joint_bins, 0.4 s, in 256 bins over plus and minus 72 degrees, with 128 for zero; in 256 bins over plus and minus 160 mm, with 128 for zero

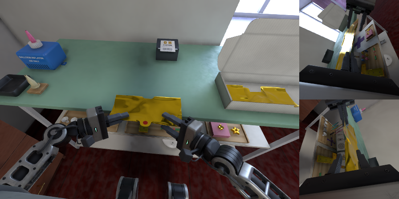R joints -12 36 -35 127 -143 18 -91, 348 -25 3, 61 76 -22, 34 1 94, 44. L joints -24 30 -2 122 -84 42 -146, 351 123 8, 53 -83 -19, -34 0 -94, 2. Torso joints 316. Base. Camera 116 8 404, 63 7 -77, 10 -99 0

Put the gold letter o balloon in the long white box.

129 127 128 128 127 130 129 33 128 128 128 128 128 128 128 1 128 128 128 128
